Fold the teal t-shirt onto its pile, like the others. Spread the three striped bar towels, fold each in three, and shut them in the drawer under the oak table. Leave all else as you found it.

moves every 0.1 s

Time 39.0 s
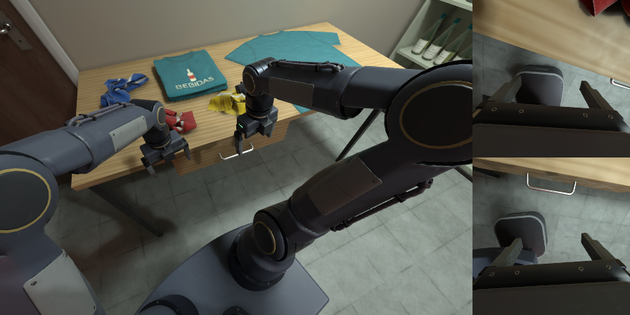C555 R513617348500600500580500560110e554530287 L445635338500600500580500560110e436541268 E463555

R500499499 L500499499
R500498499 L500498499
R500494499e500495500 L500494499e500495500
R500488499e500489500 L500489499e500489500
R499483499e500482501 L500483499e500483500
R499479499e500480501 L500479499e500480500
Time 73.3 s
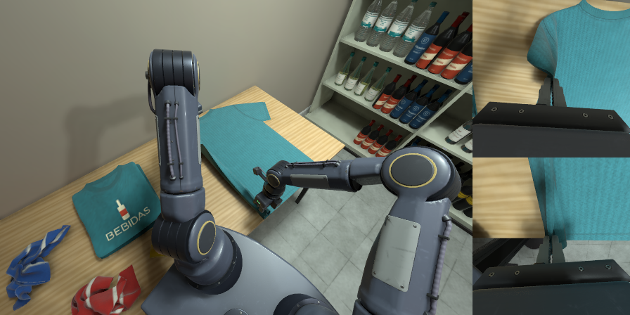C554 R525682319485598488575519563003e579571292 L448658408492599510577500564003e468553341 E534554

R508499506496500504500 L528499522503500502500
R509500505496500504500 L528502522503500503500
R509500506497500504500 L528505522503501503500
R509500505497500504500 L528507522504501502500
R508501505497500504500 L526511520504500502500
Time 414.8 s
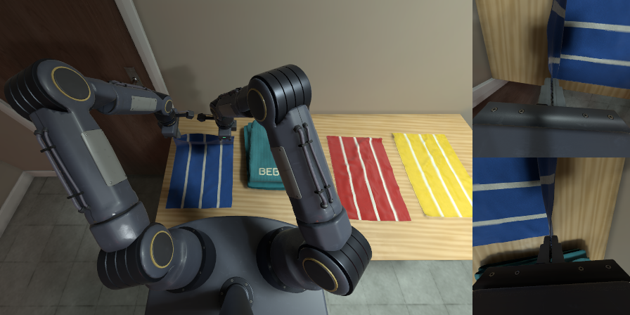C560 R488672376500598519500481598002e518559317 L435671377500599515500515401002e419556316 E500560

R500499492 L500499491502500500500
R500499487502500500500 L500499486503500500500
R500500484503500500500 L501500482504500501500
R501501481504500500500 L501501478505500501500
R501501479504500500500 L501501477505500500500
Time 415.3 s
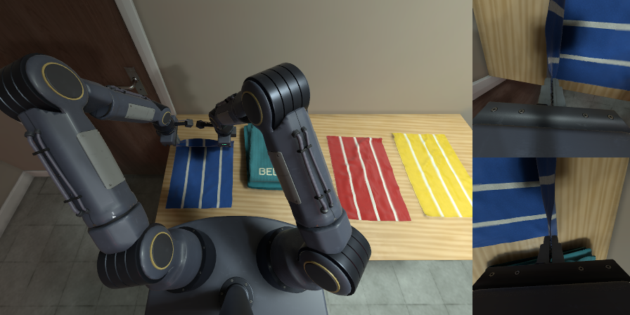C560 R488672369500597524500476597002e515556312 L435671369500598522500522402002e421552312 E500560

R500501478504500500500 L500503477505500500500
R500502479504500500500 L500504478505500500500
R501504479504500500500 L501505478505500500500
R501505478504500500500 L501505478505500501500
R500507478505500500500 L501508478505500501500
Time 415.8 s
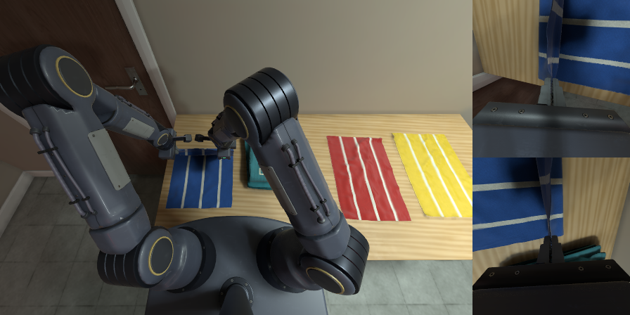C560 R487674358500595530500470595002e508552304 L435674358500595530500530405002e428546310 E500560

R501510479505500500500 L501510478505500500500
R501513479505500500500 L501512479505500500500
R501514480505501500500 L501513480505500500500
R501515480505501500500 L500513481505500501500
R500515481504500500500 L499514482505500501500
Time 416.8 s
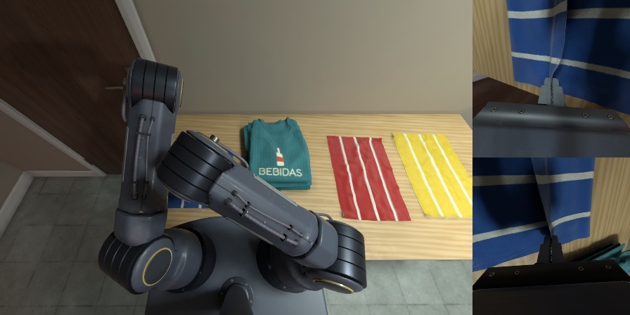C560 R487689341500590543501457590002e483564285 L434689340500590543500543410002e460562326 E500560

R501508493 L501509492
R501504495 L501504495501500500500
hold
hold
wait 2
R500500501 L501500502
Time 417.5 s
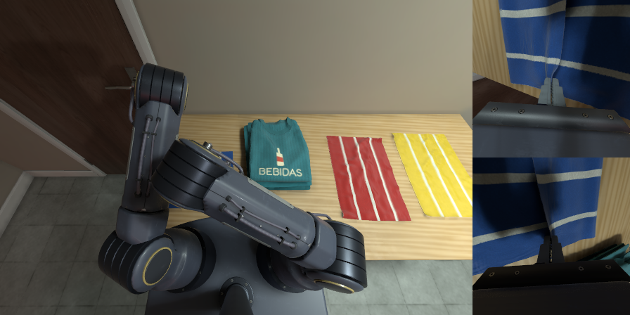C560 R487691340500590543500457590002e481567283 L434691339500590543500543410002e461566328 E500560

R500500503 L501500503
R501500503 L501500504
R501500503501500500524 L501499503500500500524
R501499501
R500498498500500500500 L501498499
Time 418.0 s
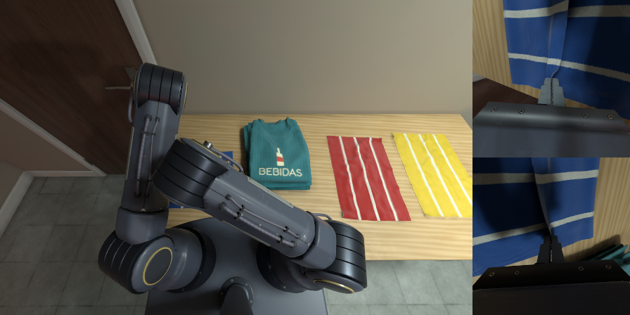C560 R487691341500590544500456590002e481567283 L434691341500590543500543410002e461565328 E500560

R501498496 L501498497
R501498496 L501497496
R501497497499500500500 L501497496499500500500
R500497497 L501497496
R500497497 L501498497499500500500
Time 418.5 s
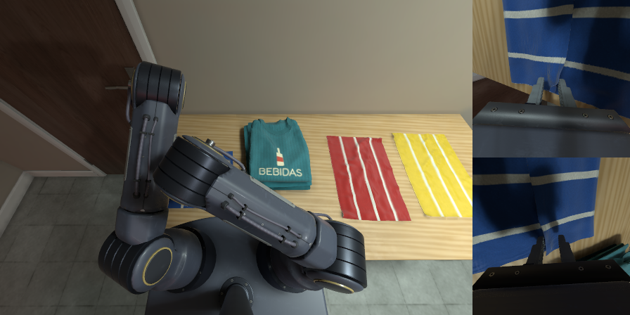C560 R487690340500590543501457590026e482566283 L435690340500590543500543410026e461564327 E500560

R501497496499500500500 L500497496499500500500
R501494495497500500500 L501494495497500500500
R501491493495500500504 L501491494495500500503
R501487492493500500500 L502486492493500500500
R501484490490500500505 L501483490490500500505
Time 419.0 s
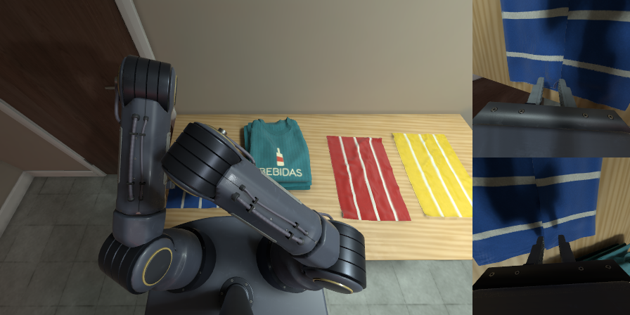C560 R487687337500593537500463593030e487559286 L435687337500593536500536407026e458557323 E500560

R501482489488500500500 L502482488488500500500
R501482489487500500500 L501483489486500500506
R501483490487500500500 L501485489486500500500
R500485491487500501503 L499485491488500501507
R500486492487500501500 L498486493488500501500
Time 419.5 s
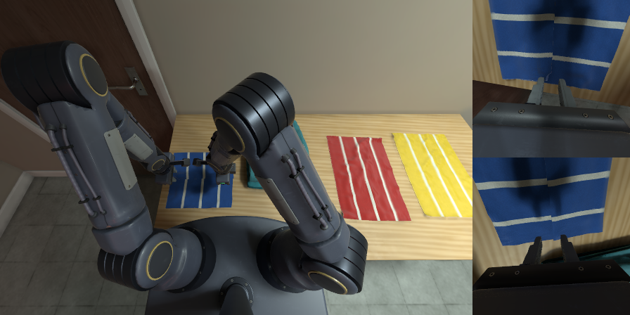C560 R487678332500599515500485599034e507549298 L435679332500599515500515401030e432544308 E500560

R501489492488500500500 L499488493488500501504
R500492494491500500500 L501491494490500500500
R501495496493500500500 L503494495493500499500
R501497498
R501499498 L501499498499500500500
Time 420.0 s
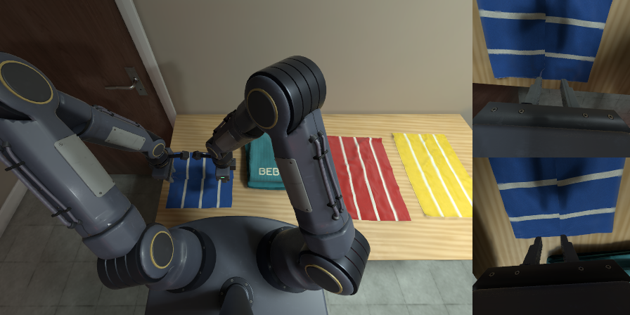C560 R487675330500600500500500600034e517548305 L434674330500600500500500400034e418544302 E500560

hold
hold
B499500500
B491500500
B477500500
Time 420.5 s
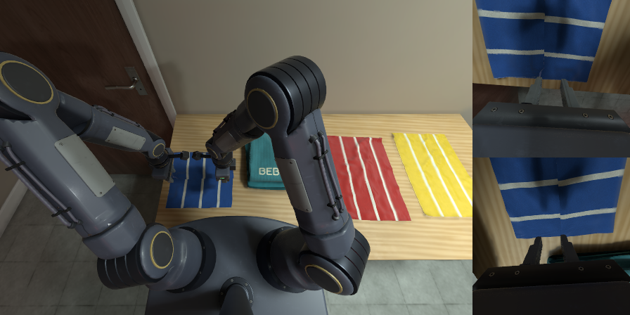C560 R487675329500600500500500600034e516547304 L434675329500600500500500400034e418544301 E500560

B464500499
L501498496 B460500499
B469500500
B484500500
hold
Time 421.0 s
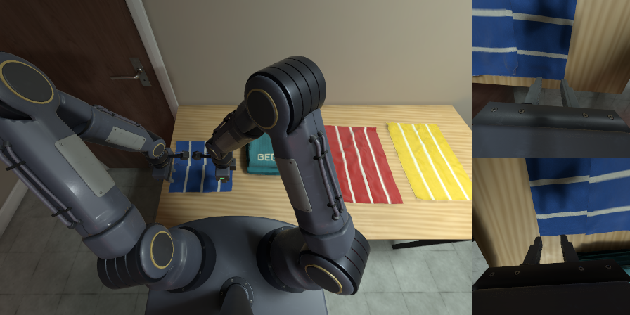C560 R487674331500600501500499600034e516548307 L434674331500600501500501400034e418545304 E500560

hold
hold
hold
hold
R501502496 L500502496
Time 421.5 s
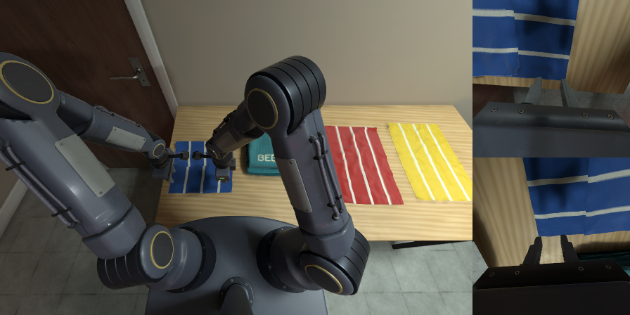C560 R487675330500600500500500600034e516548305 L434675330500600500500500400034e418544302 E500560

R501506494 L500506492
R501511490501500500500 L499511487501500500500
R500514487 L499514485
R500517486501500500500 L499517485502500500500
R500519488502500500500 L499520485
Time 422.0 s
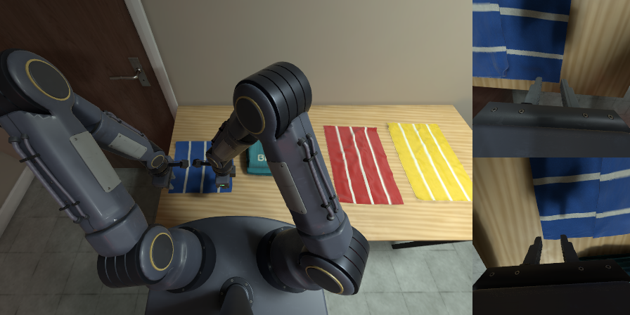C560 R487681325500600502500498600034e511550305 L434681324500600502500502400034e422546307 E500560

R501521491 L499521488502500500500
R501522493 L500521491
R501521496501499501500 L500519496
R501518498 L500518499
R501515499501500500500 L500515499501500500500
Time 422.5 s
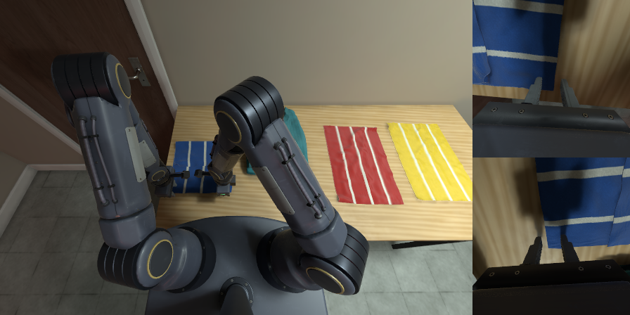C560 R487692322500600504499496600034e504558306 L433692321500600503500503400034e439555321 E500560

R500511499 L500511499
R500506499 L501505499
hold
hold
R501501499500500500496 L501501499500500500496
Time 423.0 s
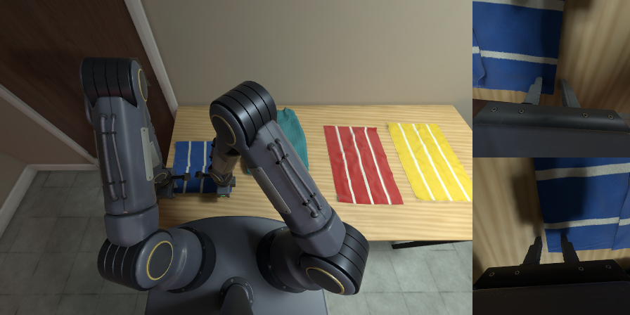C560 R487694322500600504500496600034e502560307 L433694321500600504500504400034e443558324 E500560

hold
R501501499501500500492 L501501500500500500492
R501501500 L501501502501500500500
R501501501501500500496 L501501502501500500496
hold
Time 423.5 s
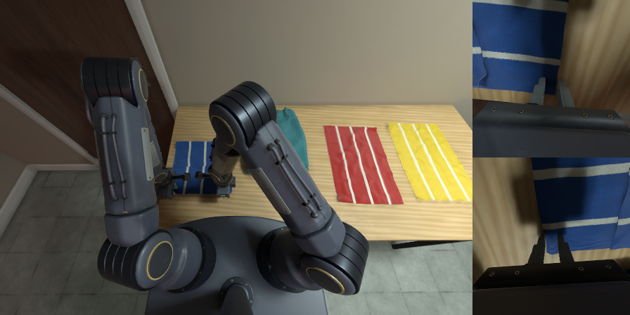C560 R487694323500600504500496600022e502560307 L433694321500600504500504400021e443558324 E500560

R501501502501500500495 L501501502501500500496
R501501503502500500500 L501501503502500500500
R501501502502500500496 L501501502502500500495
R501501502 L500501502
R501501502501500500494 L500501502501500500493
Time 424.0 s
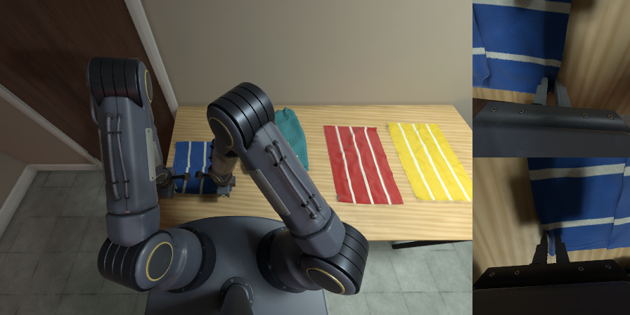C560 R487694323500600506500494600013e501560306 L433694322500600506500506400013e445559325 E500560

R501501503501500500494 L500501503501500500493
R501502501501500500495
R501502501 L500502501501500500495
R501502502 L500502502
L501502503
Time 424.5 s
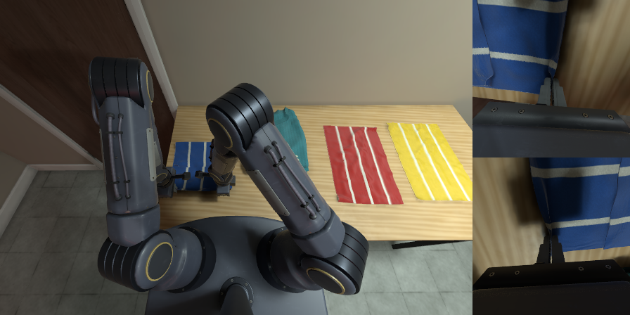C560 R487694325500600507500493600002e500560306 L433694323500600508500508400003e446559325 E500560

R501502502 L501502503
hold
L500502501
hold
hold
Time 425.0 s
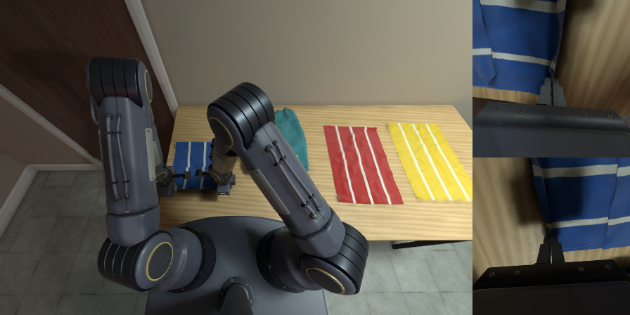C560 R487694325500600507500493600002e501560306 L433694324500600508500508400002e445559325 E500560

hold
hold
hold
hold
hold
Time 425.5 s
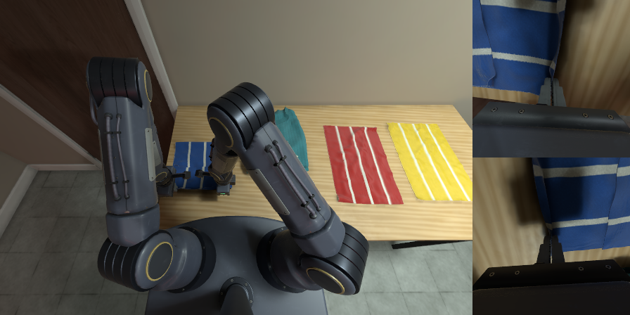C560 R487694325500600507500493600002e501560306 L433694324500600508500508400002e445559325 E500560

hold
hold
hold
hold
hold
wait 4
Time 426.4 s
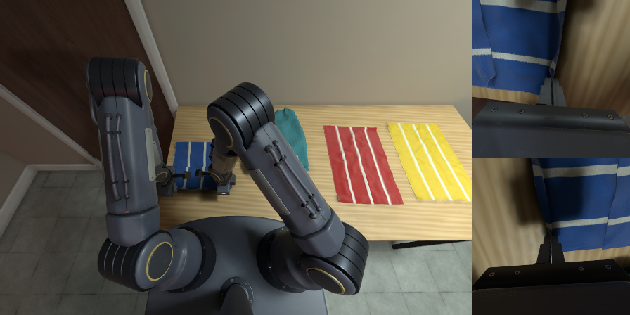C560 R487694325500600507500493600002e501560306 L433694324500600508500508400002e445559325 E500560

hold
hold
R501498500499500500500 L501498499499500500500
R501493500498500500500 L501493500498500500500
R501486501498500500500 L501486500497500500500
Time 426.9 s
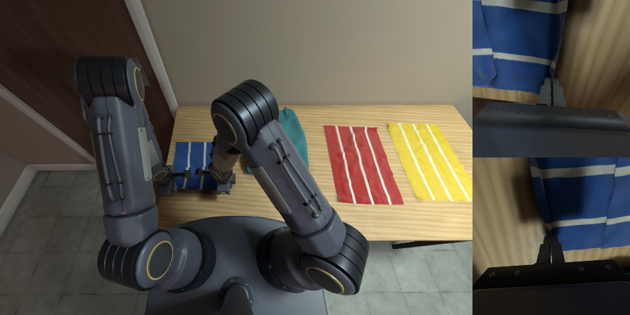C560 R487693325500600505500495600002e503559306 L433693324500600506500506400002e442557323 E500560

R501480501497500500500 L501480501497500500500
R501477504497500500500 L500477505497500500500
R501477509497500500500 L500476510498500500500
R500477513498500500500 L500476513498500500500
R501478515498500500500 L501478515498500500500
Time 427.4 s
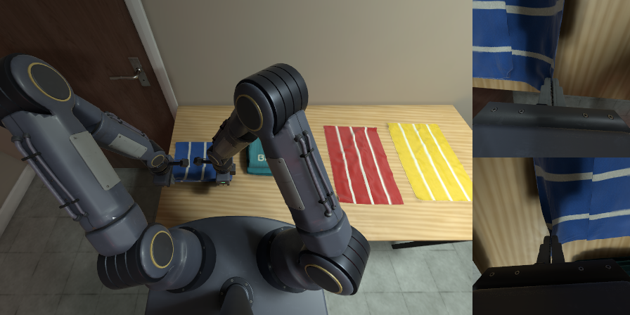C560 R487681330500600501500499600002e512552308 L433681328500600501501501400002e418549308 E500560

R501481516497500500500 L501481516497500500500
R501483518496500500500 L501482517496501500500
R501484520496500500500 L501484520496500500500
R501486521496500500500 L501486521496500500500
R501490521496500500500 L501490521496500500500
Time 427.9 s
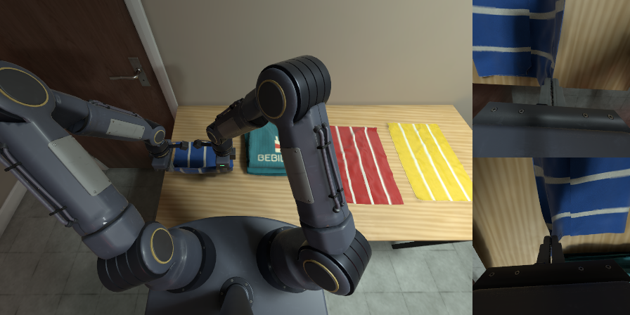C560 R487673340500600494500506600002e521551312 L433673339500600494500494400002e412549304 E500560

R501494522495500500500 L501494522495500500500
R501498523495500500500 L501498524495500500500
R500500525495500501500 L501500525495500500500
R501501524495500501500 L501501524495500501500
R501501524496500500500 L501501524495500501500
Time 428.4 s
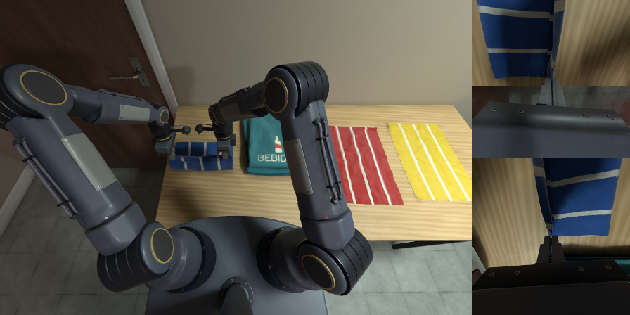C560 R487673352500599485500515599002e525558320 L433673351500599485500485401002e412555311 E500560

R501503522496500500500 L501503523496500500500
R500506522496500500500 L501505522497500500500
R501510522496500500500 L501509521497500500500
R501513521496500500500 L501512520496500500500
R501515519496500500500 L500515519496500500500
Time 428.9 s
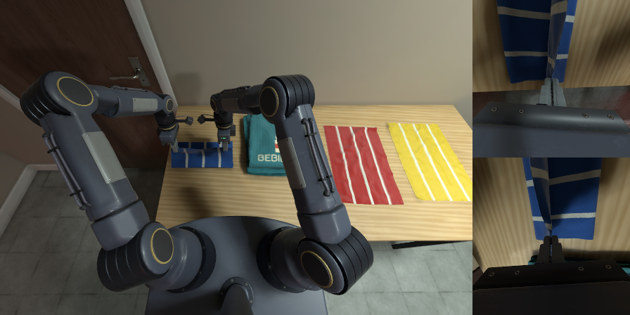C560 R487677364500597478500522597002e525570327 L433677362500597478500478403002e414565320 E500560

R501515518497500500500 L500516519497500501500
R501516518497500500500 L501517518497500501500
R501517517497500500500 L501517516497500500500
R501517514497500500500 L501516514497500500500
R500516511 L501515512498500500500
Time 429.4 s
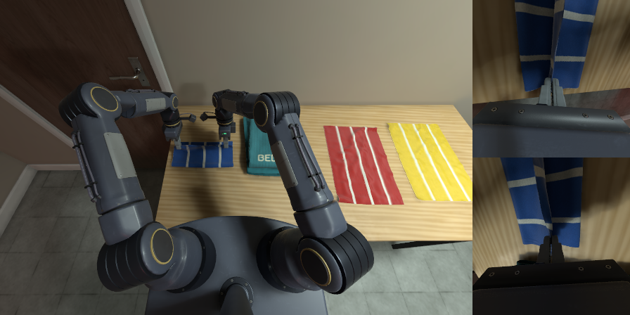C560 R487686373500596472500528596002e523586333 L433686371500596472501472404002e417578328 E500560

R501513509499500501500 L501513509
R501509506499500500500 L501509505499500500500
R501504503 L500504502
hold
R501499499
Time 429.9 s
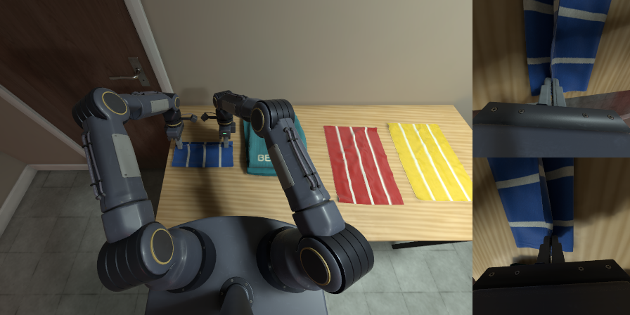C560 R487690375500596471500529596002e522593334 L433690373500596471500471404002e419584331 E500560

hold
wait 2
L501499500
R501499500
hold
hold
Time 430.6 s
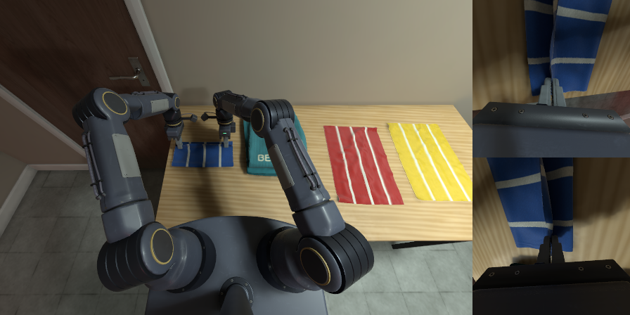C560 R487689376500596471500529596002e522594334 L433690374500596471500471404002e419584331 E500560

L501499499
hold
R501500500 L501499500
R501500501 L501500501
R501500502 L501500502
R501500502 L501500502
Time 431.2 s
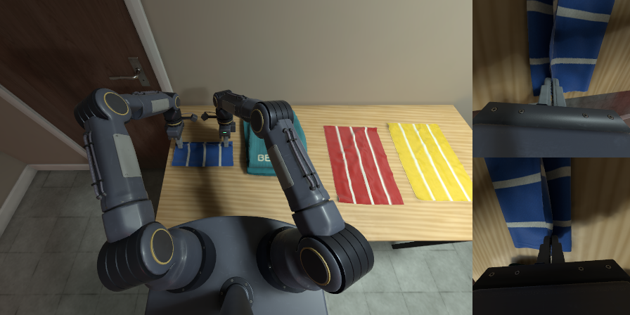C560 R487690377500596471500529596002e522595335 L433690375500596471500471404002e419585331 E500560

R501500502500500501524 L501500503500500500524
R501500502 L501500503
R501499503500500500500 L501499503
R501499504 L501499503
R501499503501500500500 L500498504501500501500
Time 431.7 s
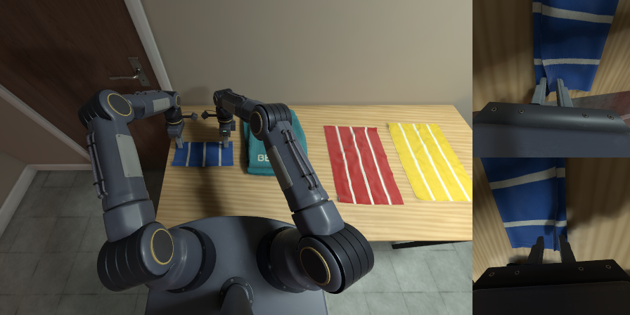C560 R487690379500596471500529596026e522597335 L433690377500596471500471404025e420587332 E500560

R501499503 L500499504
R501498503 L501498503501500500500
R501499503501500500500 L501499503
R501498505502500500500 L501498505502500500500
R501497508503500500500 L501497508503500500500
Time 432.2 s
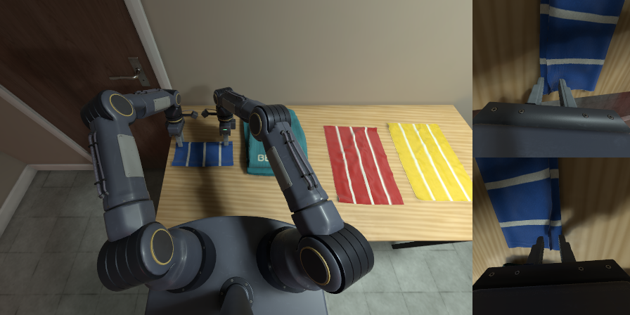C560 R487690381500596473500527596026e522598335 L433690380500596473500473404026e421587332 E500560

R501496511504500500500 L501496511504500500500
R501496512505500500500 L500496512505500500500
R500494509504500500500 L501494509504500500500
R501488504504500500500 L502489505504500500500
R502480501505500500503 L505483503504500500503
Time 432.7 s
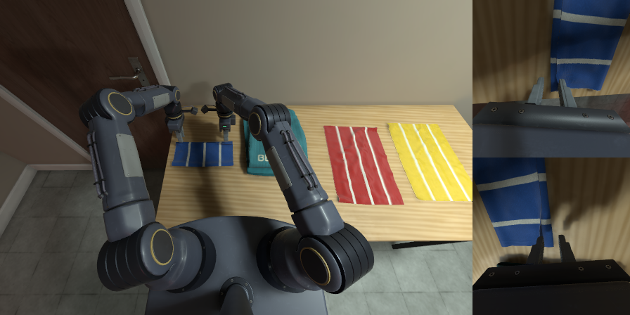C560 R487686386500598480500520598026e521598334 L433687384500598480500480402026e421586332 E500560

R503471501506500500500 L506477502505500501500
R505467502507500500505 L510473503506500501506
R507468502508500500500 L512472504507500500500
R509471502507500500500 L515472504507500500500
R511474501505500500500e506475492 L517474503505500500500
